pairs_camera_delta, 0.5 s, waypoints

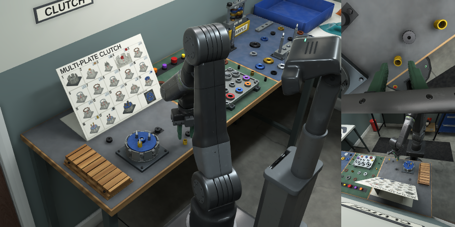R 58 83 1572, -2 78 62, 98 -12 18, 36. Base. Camera 1945, 2 -79 -62

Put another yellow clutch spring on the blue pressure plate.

position x=-1 y=+20 z=+17 | base forward=+0 left=+0 turn_left=+0.0
